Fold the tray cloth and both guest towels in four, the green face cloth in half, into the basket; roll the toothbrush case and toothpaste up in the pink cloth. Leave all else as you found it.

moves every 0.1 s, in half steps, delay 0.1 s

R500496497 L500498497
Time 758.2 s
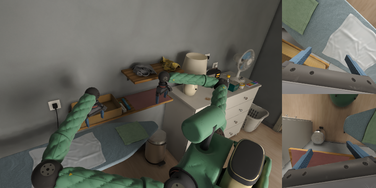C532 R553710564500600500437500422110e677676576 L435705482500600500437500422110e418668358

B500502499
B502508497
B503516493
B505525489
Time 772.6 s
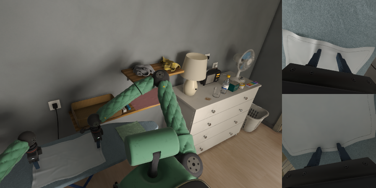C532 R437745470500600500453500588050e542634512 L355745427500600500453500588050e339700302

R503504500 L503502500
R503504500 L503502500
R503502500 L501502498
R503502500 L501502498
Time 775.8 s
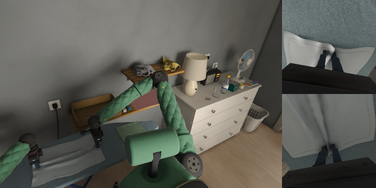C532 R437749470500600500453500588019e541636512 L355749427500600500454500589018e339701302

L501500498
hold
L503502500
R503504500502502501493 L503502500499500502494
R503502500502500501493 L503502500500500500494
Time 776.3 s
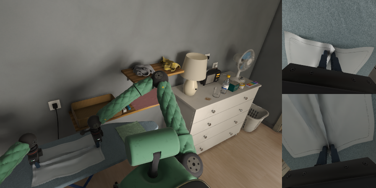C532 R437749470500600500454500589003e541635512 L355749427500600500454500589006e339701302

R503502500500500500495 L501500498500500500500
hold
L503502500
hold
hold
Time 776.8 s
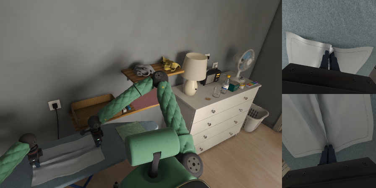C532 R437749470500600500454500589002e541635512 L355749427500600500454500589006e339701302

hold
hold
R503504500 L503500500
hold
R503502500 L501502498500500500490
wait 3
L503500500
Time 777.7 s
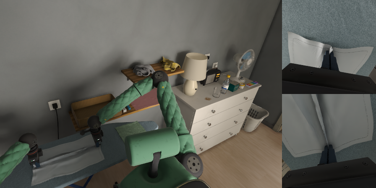C532 R437749470500600500454500589002e541635512 L355749427500600500454500589002e339701302

hold
hold
L503502500
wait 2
R503498500 L501496498
R504490501 L501490498
R504478501 L501478498
R506466499 L503464500
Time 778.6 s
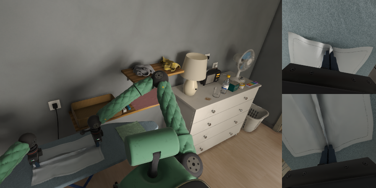C532 R437748470500600500454500589002e541635512 L355748427500600500454500589002e339701302

R504458498 L503456500
R504456498 L501454498
R504454501 L501452498
R503452502e507490495 L501452498
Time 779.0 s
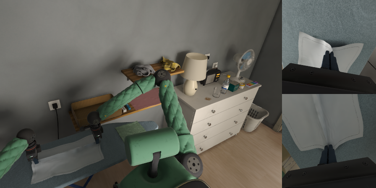C532 R437739470500600500454500589002e544632512 L355739427500600500454500589002e339700303

R501454506e505490494 L499452502
R499456507e502494497 L498454503
R496458515500498500500e502500501 L495458509
R494462521e499502502 L492462514
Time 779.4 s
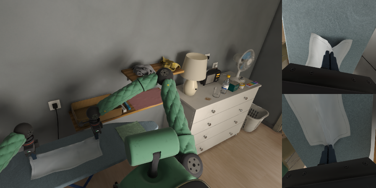C532 R436730471500600500454500589002e548629510 L354730428500600500454500589002e339698304

R490468525500498500500e495506503 L489466520
R488468528500498500500e492508504 L488466521
R486468530500498500500e492510504 L488466521
R486468530500496500500e490508503 L488468521
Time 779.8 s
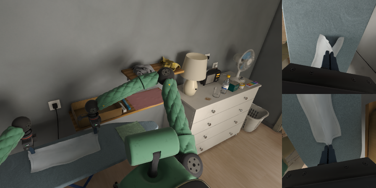C532 R433722478500600500452500588002e550628510 L351722433501600500454500589002e337695310

R486468530 L487466523
R486470530502498501500 L488468521
R489472527502498501500 L489470517
R491476524500498500500 L492474517
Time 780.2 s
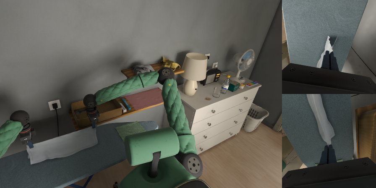C532 R430717484499600500450500587002e550628510 L348717437501600500454500589002e337693315

R493480518500498500500 L493480512
R498488512 L497488508
hold
hold
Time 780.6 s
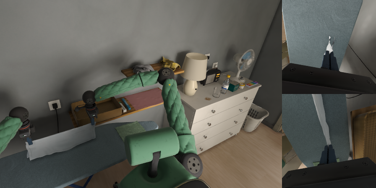C532 R428713487499600500449500586002e550629510 L347713440501600500454500589002e336692318

hold
L501496498
hold
hold
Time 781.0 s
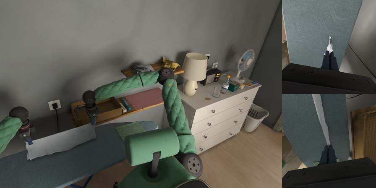C532 R428713487499600500449500586002e550629510 L347713440501600500454500589002e336692318

hold
hold
hold
hold
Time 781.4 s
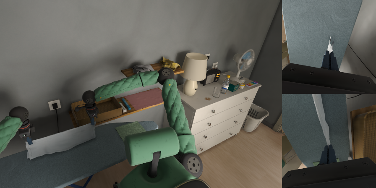C532 R428713487499600500449500586002e550629510 L347713440501600500454500589002e336692318

hold
hold
hold
hold
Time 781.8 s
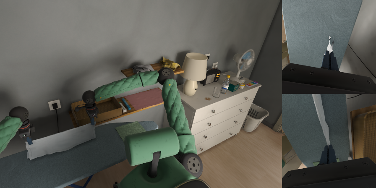C532 R428713487499600500449500586002e550629510 L347713440500600500454500589002e336692318

hold
hold
hold
hold
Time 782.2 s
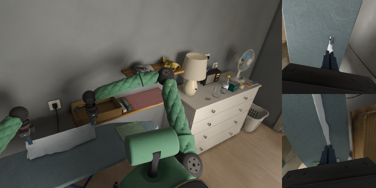C532 R428713487499600500449500586002e550629510 L347713440500600500454500589002e336692318

hold
hold
R505500497 L504500495502500501500
R508504493504500501500 L506504492503500502500e501502493
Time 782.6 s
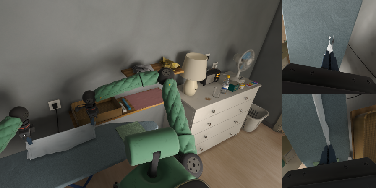C532 R428713487499600500449500586002e550629510 L347713440500600500454500589002e336692318

R510508487508500503500 L508508486506498505500e502504484
R514512483509500505500 L513510480508498506500e504506475
R516518477511500506500 L514516476509500507500
R517518475513500506500 L517518475511500509500
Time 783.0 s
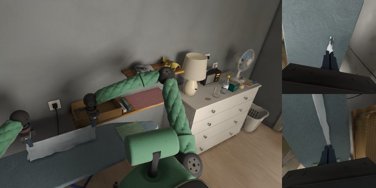C532 R429716484497600505450494586002e551627509 L349716436497600505453494588002e337692313

R517520472513500506500 L518520474514498508500
R517520472512500507500e487482484 L518518474514498508500
R517522475512500507500 L517520475512500507500
R517520475512500507500 L517520475512500507500
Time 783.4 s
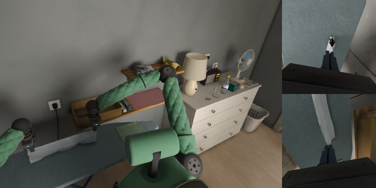C532 R433721478491598515450482585002e551621505 L352721431491598515454482587002e340696301

R517522475512500507500 L516522477512500507500
R519522477512500507500 L516522474512500507500
R516520477512500507500 L517522475512500507500
R516522477512500507500 L516520477511500509500
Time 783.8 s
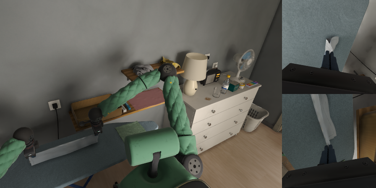C532 R436726473486596524452472583002e549617501 L355726425486596524455472584002e343700291

R516522477512500507500 L514520476511500509500
R517522478512500507500 L516522477512500507500
R517520475511500506500e472486478 L517520475512500507500
R518520474511500506500 L516518474511500506500
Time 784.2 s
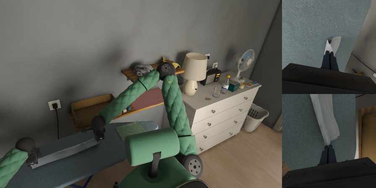C532 R438731468481593531453463580002e547614498 L358731421481593532456463582002e346702283

R517520475511500506500 L516518474511500506500
R517520478511500506500 L516520477511500506500
R519520477511500506500 L517520475511500506500
R518520474511500506500 L518520474508500506500
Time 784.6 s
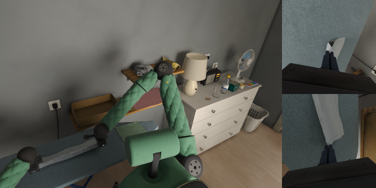C532 R441736463477589539455455577002e542611493 L361736416477589539458455579002e351705274

R518518474509500505500 L517518472508500506500
R518520474509500505500e459496478 L516518474511500506500
R518520474509500505500 L517518475511500506500
R517518475509500505500 L512512482
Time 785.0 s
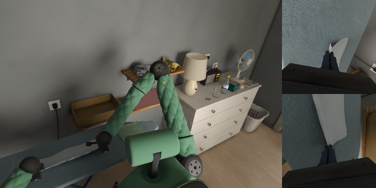C532 R445741457473585545457447573002e534609487 L365741410473585546460447575002e359707261

R511508486 L505504491503500502500
R507502498502500501500
hold
hold
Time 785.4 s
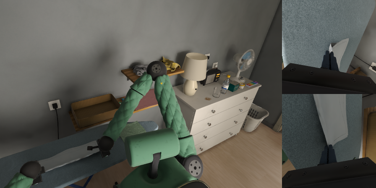C532 R446743455472584547457445572002e532609486 L365742409472584547461445574002e360707260

hold
hold
R503498500500500500524 L502496497500500500524
R504496498 L502496497498500499500
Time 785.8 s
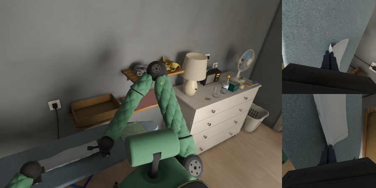C532 R446743455472584547457445572002e532609486 L365742409472584547461445574002e360707259

R505494497498500499533 L504496495497500498533
R507492491494500495500 L507492491492500497500
R511488486488500493500 L512488484488498493500
R512482484485500490500e523504516 L515482484485496490500
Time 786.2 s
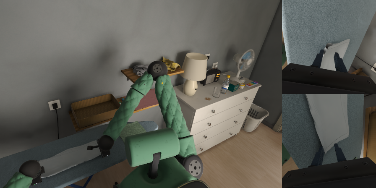C532 R447742454474586544456449574035e533609487 L366741407474586544460449576035e360707260

R517476485482498488500e531504519 L517476485483496489500
R519468492482494488500 L516468490483492486500
R520462501483490486503 L515460494482488483503
R522458507483488486500 L514456501484486485500
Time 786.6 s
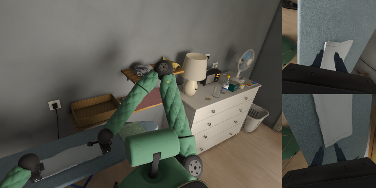C532 R450736451481593532450463578035e542609491 L369736404481593531451463579035e356706265

R523454513483488486505 L512454504484484488500
R528452520486486486500 L512454507486484486500
R534454527487486487500e563524533 L511458509486484486503
R544458535489486491500e575526531 L509468507489484488500
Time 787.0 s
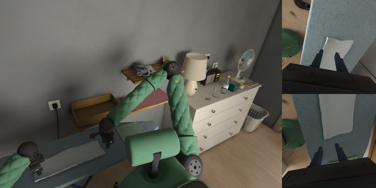C532 R455727455488597519439478576040e557613499 L371727406489598519439478576041e350703275

R557460548491484493503e588532534 L508476509491482493500
R568464556493484492500e598538534 L508482509494482495500
R574466564495484493500e604540529 L507486511494484495503
R577468567497484495500e607544523 L506490512494484495500
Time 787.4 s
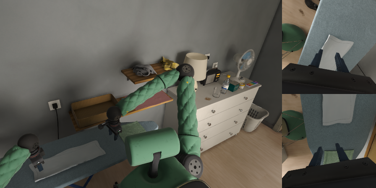C532 R468719466492599512429486569043e578619506 L372723408493599511428487569044e346701283

R577468567495484496503e607546516 L506490512495484496500
R574468567495484496500e602546510 L507492511495484496500
R576468568497484495500e597546506 L507490511495484496503
R579468568495484493500e593548502 L507490511495482496500
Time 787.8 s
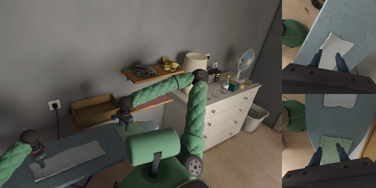C532 R484712481494600507421491560046e603629509 L373721410495600507420492560047e344700289

R579468568495482493503e588550499 L507490511495482496500
R576468565497484495500e579548497 L506490512495484496500e492488527
R574468567497484495500e573546495 L506490512497484495503
R568472559497486495500e559538493 L507490511495486496500
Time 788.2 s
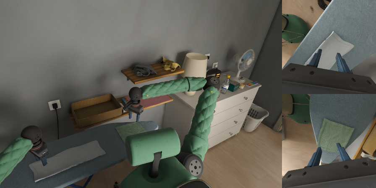C532 R502705498497600503413497549049e629642507 L374720414498600502412497548050e342697295

R560476550497488495500e546532493 L507494508495488496500
R543482536498492496500e529522495 L503494505497492498500
R527488521500494497500e514512498 L503496502498494499500
R513492510
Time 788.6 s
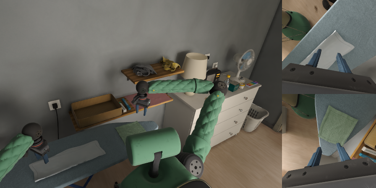C532 R511702506500600500410500543049e637647505 L375719415500600500409500542050e341696298

R506496502 L503496500
hold
hold
L506498502500498500500
L511500506500492500500
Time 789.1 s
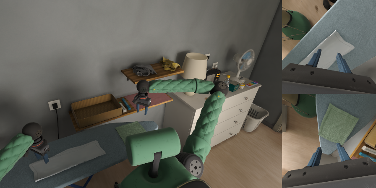C532 R512701507500600501409500542049e639647505 L375719415500600500409500541050e341696298

L514504511500486500500
L518508517500480500500
L521510522500476500500
L524512524500474500500
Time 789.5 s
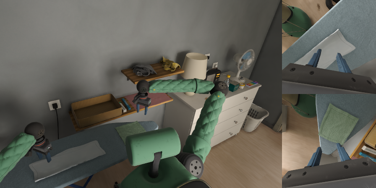C532 R512701507500600501409500542049e639647505 L377720418500600500405500532050e340696301

L526512526502472501500
L527512527502472501503
L526512526500472500500
L524512527500472500500
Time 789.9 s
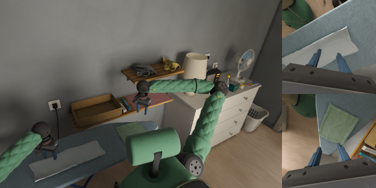C532 R512701507500600501409500542049e638647505 L382724424500600500400500510053e337695310

L524512527500472500500
L526512526500472500500e492492539
L526512526500470500500e493488541
L526512526502472501500
